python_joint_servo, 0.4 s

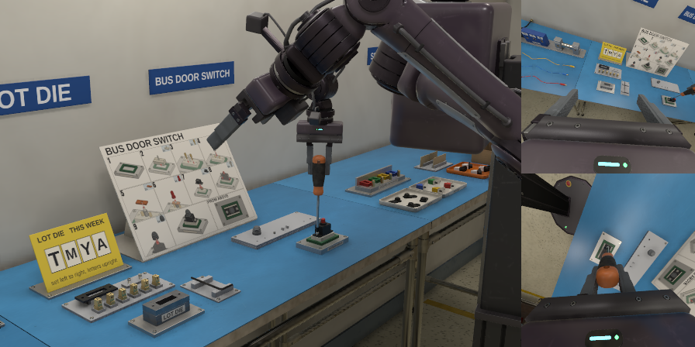R joints 118 36 -128 126 -60 6 -114, 369 -141 1105, 0 0 -100, 95 32 0, 31. L joints 113 147 -67 132 -83 34 -99, 255 463 1328, 73 -23 -64, -16 -97 16, 110. Torso joints 919. Base. Camera -199 1287 1510, 44 -86 -26, -89 -46 0
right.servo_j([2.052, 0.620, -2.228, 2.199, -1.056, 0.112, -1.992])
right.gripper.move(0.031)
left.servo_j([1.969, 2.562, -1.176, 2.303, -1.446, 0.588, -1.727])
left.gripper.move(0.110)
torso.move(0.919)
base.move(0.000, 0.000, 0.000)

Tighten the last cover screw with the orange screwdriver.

right.servo_j([1.977, 0.661, -2.143, 2.207, -1.133, 0.074, -1.094])
right.gripper.move(0.022)
left.servo_j([1.970, 2.562, -1.177, 2.304, -1.445, 0.586, -1.728])
